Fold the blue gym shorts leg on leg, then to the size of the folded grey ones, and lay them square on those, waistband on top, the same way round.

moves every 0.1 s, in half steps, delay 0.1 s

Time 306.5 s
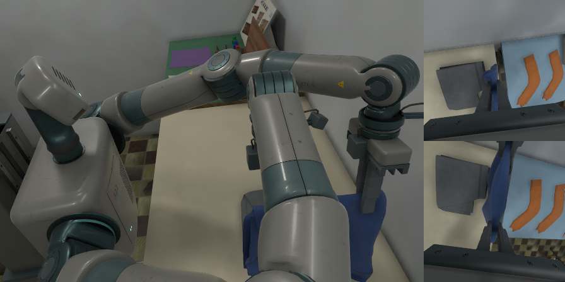C539 R515627341501599483505483402014e506569269 L562627343501599483505483402013e497580408

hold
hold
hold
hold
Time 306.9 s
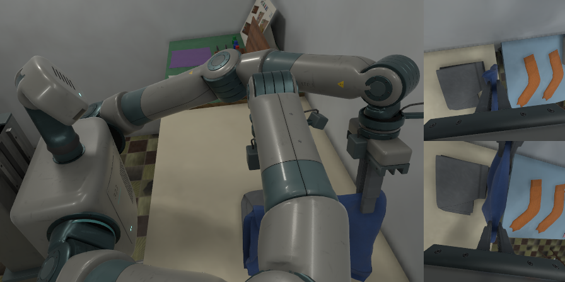C539 R515627341501599483505483402014e506569269 L562627343501599483505483402013e497580408

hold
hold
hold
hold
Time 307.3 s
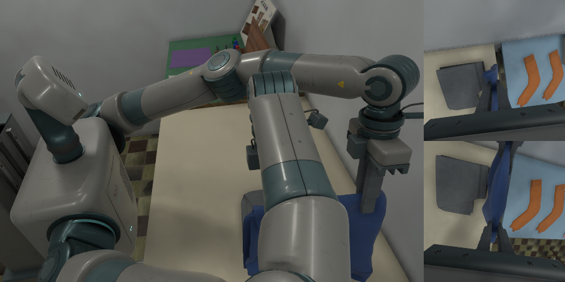C539 R515627341501599483505483402014e506569269 L562627343501599483505483402013e497580408

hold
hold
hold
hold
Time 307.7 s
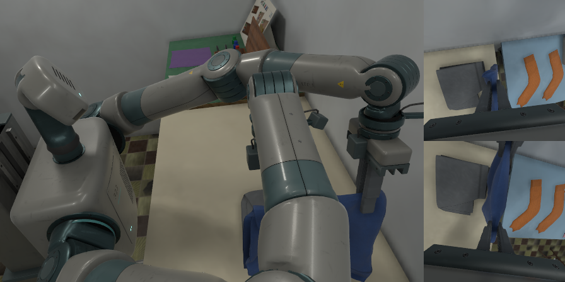C539 R515627341501599483505483402014e506569269 L562627343501599483505483402013e497580408

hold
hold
R499502506 L497500508
R501504510 L500504512
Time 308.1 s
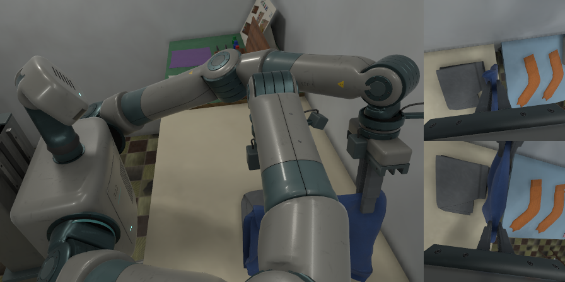C539 R515627341501599483505483402014e506569269 L562627343501599483505483402013e497580408

R502508515 L501508517
R505510519 L503512518
R506514520 L505514519
R506516520 L506516520
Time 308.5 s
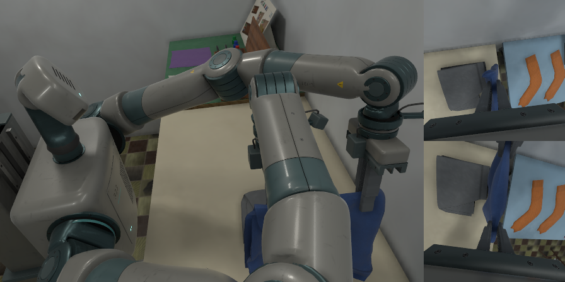C539 R516629343501599483505483402014e507569271 L563629346501599483505483402013e498580411

R507518519 L508516521
R509520520 L508520521
R508522521 L506522520
R505524522 L505524522
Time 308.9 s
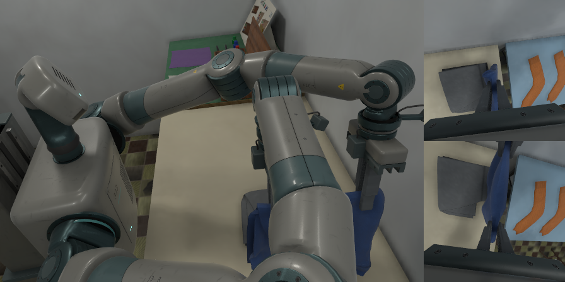C539 R518632346501599483505483402014e509571274 L565632349501599483505483402013e499582414

R503528521 L502526523
R503530521 L502528523
R501530522498500499500 L498532522497500501500
R499530525 L497532524
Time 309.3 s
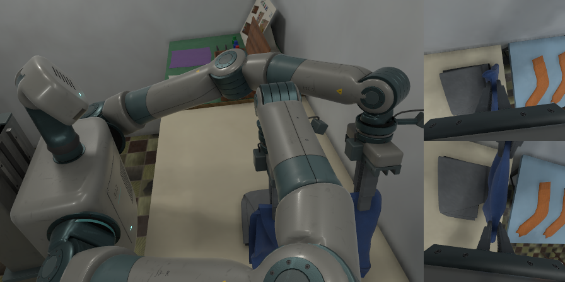C539 R519638350501599483505483402014e512573277 L566638352501598483505483402013e501584418

R495532527496500500500 L497532528496500500500
R494532529496500500500 L495530530496500500500
R495532530494500499500 L494530532496500500500
R496530533494500499500 L494528532493500500500
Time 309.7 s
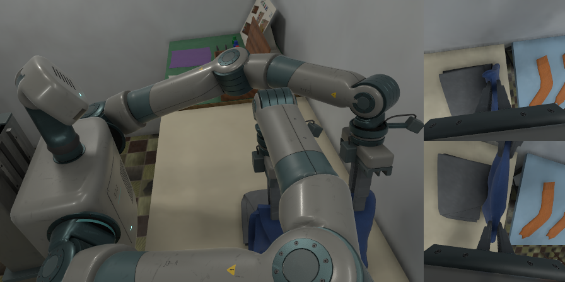C539 R519644354501598480505480402014e515575282 L566644357501598481505481402013e502587426

R497528536494500499500 L495526535493500500500
R495524539494500499500 L495524539493500500500
R494522543493500500500 L494524543493500500500
R494522543493500500500e512504564 L493522545491500499500
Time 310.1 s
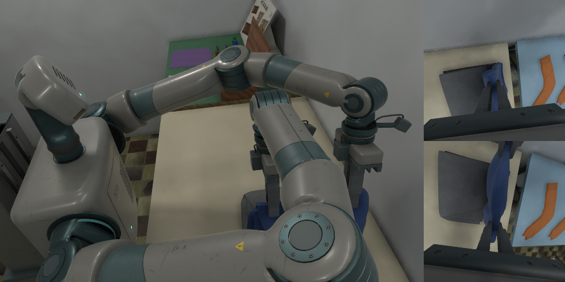C539 R519649360501597477505477403014e518576291 L566649363501597477505477403013e503590436

R496522545493500500500 L496522545491500499500
R496524545491500499500 L496524545491500499500
R495526542491500499500 L495526542491500499500
R495528542491500499500 L495526542491500499500
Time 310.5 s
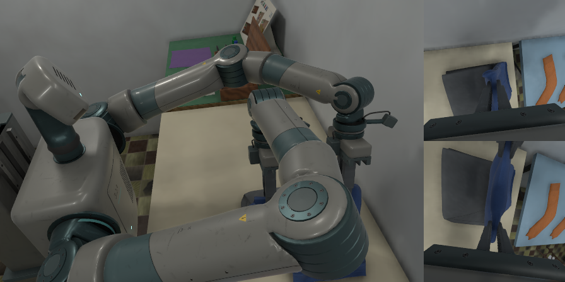C539 R519653368501596472505472404014e520577302 L565654371502596472505472404013e503593447

R495528542492500497500 L495526542491500499500
R494528541491500499500 L494528541490500501500
R495528539489500498500 L494530541490500501500
R495528539489500498500 L495530539490500501500
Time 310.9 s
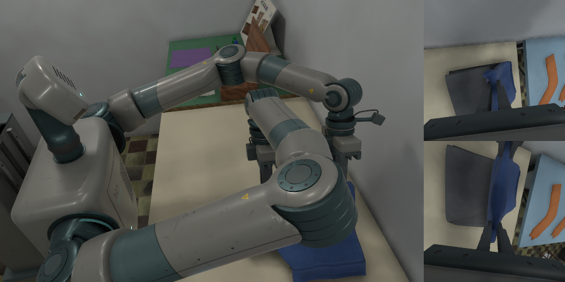C539 R518659375501594466505466406014e521579313 L565659378502594466505466406013e502597458

R496530537489500498500 L495530539491500499500
R496530537491500499500 L496528537489500498500
R497530536491500499500 L496530537489500498500
R497530536491500499500 L497530536488500500500
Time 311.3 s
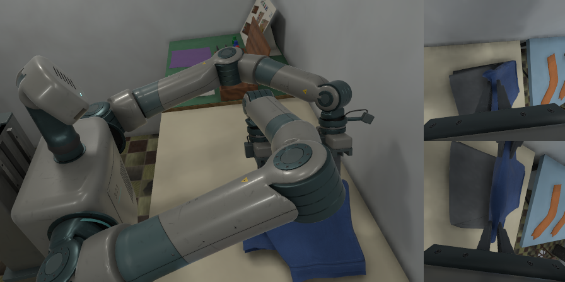C539 R518664382502592460505460408014e522583325 L564664385502592461505461408013e500603467

R496532533489500498500 L496530533490500501500
R496530533489500498500 L496530533491500499500
R496530533491500499500 L497528531491500499500
R495528530491500499500 L495528530491500499500
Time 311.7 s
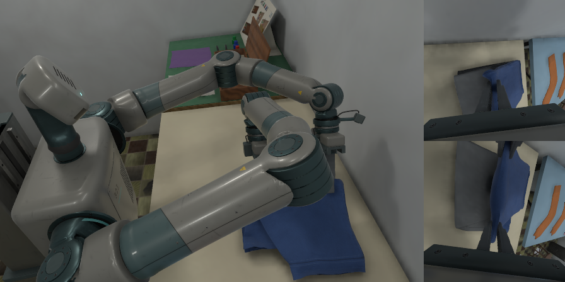C539 R518670388502589455504455411014e522587336 L564670391502589455505455411013e497609475

R497530528491500499500 L497528528491500499500
R498528527491500499500 L497528528491500499500
R497528528491500499500 L497528528491500499500
R496526526491500499500e487522551 L498526527491500499500
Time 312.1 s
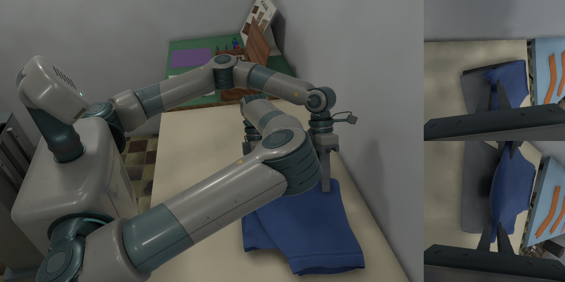C539 R517676394502586450504450414014e520592345 L564675396503587450504450414013e495615481

R497524524492498497500 L496524526491500499500
R495522523492498497500 L497522524491500499500
R496522521494500499500 L495522523493500500500
R497520520493500500500 L497520520494500499500
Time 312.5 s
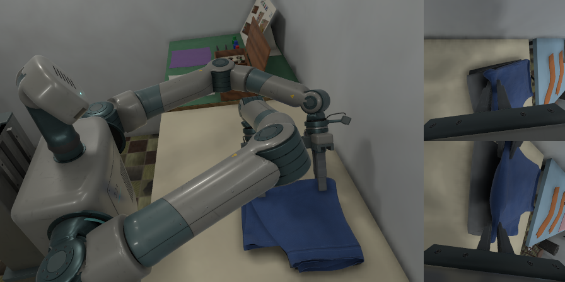C539 R517680398503584445504445416014e518595354 L563680401503584445504445417013e492620486

R497518520493500500500 L497518520496500500500
R497516520 L497516520496500500500
R497514517496500500500 L498514518496500500500
R498512515496500500500 L498514515496500500500
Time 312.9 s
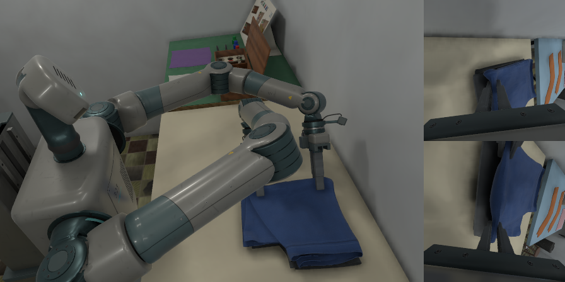C539 R517684402503582442504442419014e516599360 L563684405503582442504442418013e490624489

R497512512496500500500 L499510513496500500500
R498510511497500498500 L497508512496500500500
R497506508
hold
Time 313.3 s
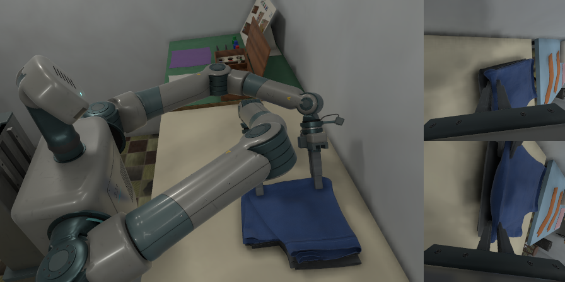C539 R517686405503580440504440420014e514603365 L563686407503580440504440420013e488627492

hold
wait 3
R499498497 L499498497
R500498496 L500498496
hold
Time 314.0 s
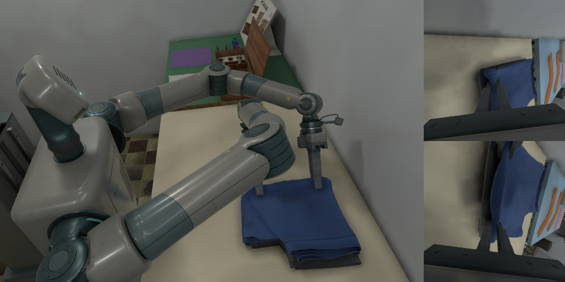C539 R517686405503580440504440420014e514603366 L563686407503580440504440420013e488627492

hold
hold
R499496494500500500510 L499496494500500500510
R498494492499500502519 L498494492500498500520
